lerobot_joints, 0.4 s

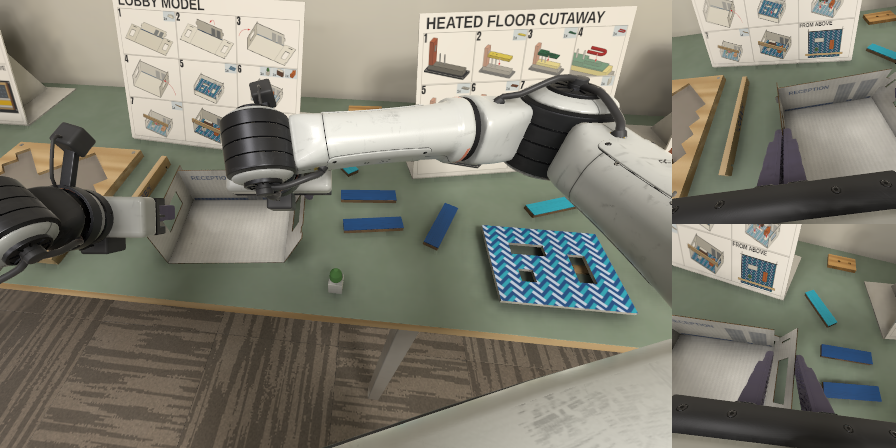R joints 81 17 -87 104 -134 100 98, 529 -53 71, 57 -16 -81, -26 -97 0, 35. L joints 48 47 -52 122 -143 77 45, 546 170 65, 66 -16 -73, -26 -97 -2, 1. Torso joints 289. Base. Camera 143 -20 452, 61 -17 -78, -26 -96 0
{"right_j1.pos": 81.0, "right_j2.pos": 16.7, "right_j3.pos": -86.6, "right_j4.pos": 104.5, "right_j5.pos": -133.9, "right_j6.pos": 99.9, "right_j7.pos": 98.2, "right_grip.pos": 27, "left_j1.pos": 47.7, "left_j2.pos": 47.0, "left_j3.pos": -52.2, "left_j4.pos": 121.6, "left_j5.pos": -143.4, "left_j6.pos": 77.5, "left_j7.pos": 45.0, "left_grip.pos": 1, "t1.pos": 289.0, "forward.pos": 0.0, "left.pos": 0.0, "turn_left.pos": 0.0}

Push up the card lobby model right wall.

{"right_j1.pos": 81.1, "right_j2.pos": 13.8, "right_j3.pos": -87.3, "right_j4.pos": 101.4, "right_j5.pos": -134.1, "right_j6.pos": 98.8, "right_j7.pos": 98.5, "right_grip.pos": 27, "left_j1.pos": 47.8, "left_j2.pos": 46.9, "left_j3.pos": -52.4, "left_j4.pos": 121.6, "left_j5.pos": -143.5, "left_j6.pos": 77.4, "left_j7.pos": 44.9, "left_grip.pos": 0, "t1.pos": 288.7, "forward.pos": 0.1, "left.pos": 0.0, "turn_left.pos": 0.0}
